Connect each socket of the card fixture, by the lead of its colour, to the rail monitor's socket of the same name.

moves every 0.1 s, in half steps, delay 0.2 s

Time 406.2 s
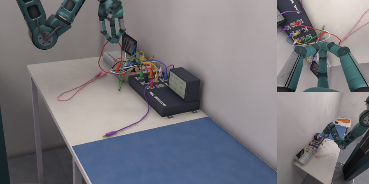C527 R483610576514598510411508544000t500492654i505503653m493504655e419605560

hold
hold
R501500498
R510502485
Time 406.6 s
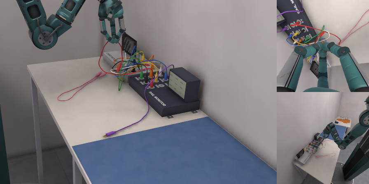C527 R483610576514598510411508544000t500492654i505503653m493504655e419605560

R520506470499502502500
R530510457498502503500
R534510451496502507500
R534514451495502508500
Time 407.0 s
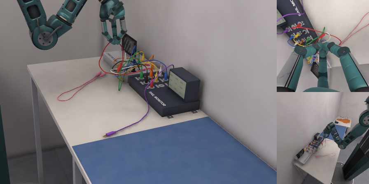C527 R485611572513599509411508545000t500492654i505503653m493504655e421605558

R535518454495504508500
R531526456492504509500
R529534459492504509500
R521544468493504507500
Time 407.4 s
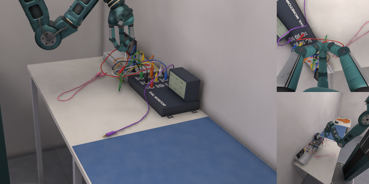C527 R493615561507600505412504547000t500492654i505503653m493504655e427603556

R511550476496502507500
R499550483497502505500
R488548490496502502500
R473542497
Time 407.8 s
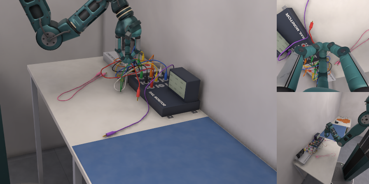C527 R496625554501600501412500548000t500492654i505503653m493504655e425604554

R461538501499502502500
R452538500498504503500
R451544499496506507500
R451548499495508508500
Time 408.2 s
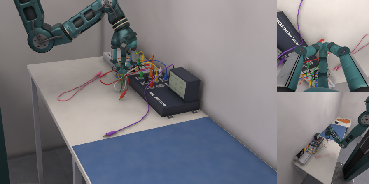C527 R491633553499600500413500549000t500492654i505503653m493504655e419606553

R451550499493510510500
R451550499493510510500
R452550497495510511500
R454552497495510511500
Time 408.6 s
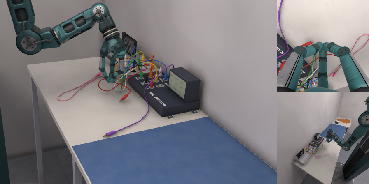C527 R480643553494600496416497554000t500492654i505503653m493504655e409608552

R454552497493510510500
R453552498495508508500
R453550498496506507500
R458542499497504505500
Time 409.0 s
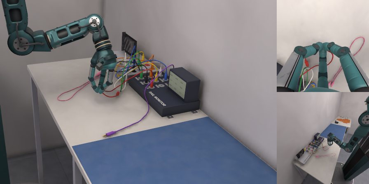C527 R470654552485599492421493561000t500492654i505503653m492504655e402608551

R467530500
R481516500
hold
hold
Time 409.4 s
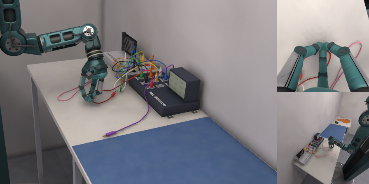C527 R461663552482598491423492563000t500492654i505503653m492504655e394608549

R502500501
hold
hold
R489500510499502502500
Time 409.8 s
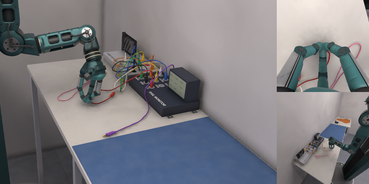C527 R460664552482598491423492563000t500492654i505503653m492504655e394608549

R478500519497504505500
R472500525493506510500
R469500525491506513500
R466500526490508515500
